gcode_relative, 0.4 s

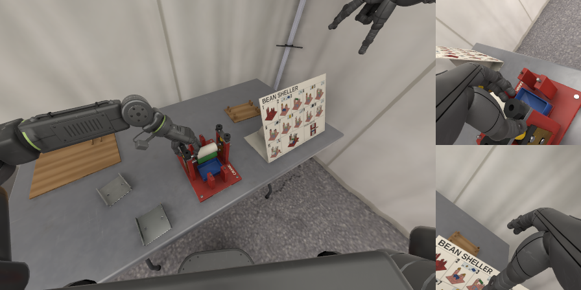R 531 -361 1226, 28 10 -96, 90 33 29, 81, tips 12 -10 103, 20 89 104, 5 90 106, -9 34 56, -18 33 50. L 441 65 930, -1 0 -100, -4 100 0, 36, tips 13 -14 104, 20 -63 105, 5 -62 105, -8 -35 49, -18 -34 45. Base. Camera 130 -8 1334, 64 -6 -77, -9 -100 0

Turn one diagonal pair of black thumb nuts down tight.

T1 G91 G1 X-3.2 Y34.2 Z-33.1 A-1.0 B2.0 C2.0 S66.5
T1 M100 (thumb) -0.1 10.9 1.2
T1 M100 (index) -0.1 -12.1 1.1
T1 M100 (middle) -0.2 -11.2 0.3
T2 G91 G1 X2.7 Y1.7 Z30.2 A0.3 B-0.2 C2.8 S35.0
T2 M100 (thumb) -0.4 -1.3 -0.1
T2 M100 (ring) 0.1 0.4 2.6
T2 M100 (little) 1.0 1.3 3.2
